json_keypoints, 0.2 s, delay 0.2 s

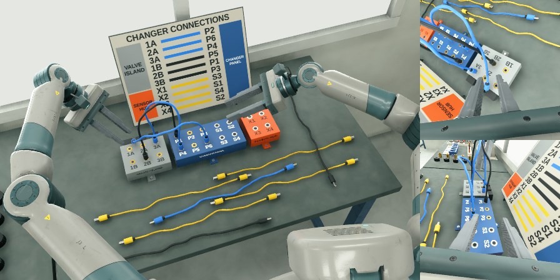R 718 -18 127, 15 87 -47, 99 -17 0, 50. L 710 315 122, -18 -51 -84, -68 68 -27, 28. Base. Camera -70 203 1053, 59 -11 -80, -24 -97 -4
{"right": {"points": [700.1, -122.3, 183.5, 683.0, -12.2, 126.7, 752.3, -24.0, 126.4]}, "left": {"points": [730.9, 375.6, 223.1, 693.4, 331.0, 115.5, 726.2, 298.4, 128.3]}, "base": [0.0, 0.0, 0.000]}

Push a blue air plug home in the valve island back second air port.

{"right": {"points": [700.1, -122.6, 183.4, 682.9, -12.5, 126.6, 752.2, -24.3, 126.3]}, "left": {"points": [760.6, 331.7, 220.6, 730.2, 324.2, 102.3, 744.8, 279.4, 111.1]}, "base": [0.0, -0.3, -0.001]}
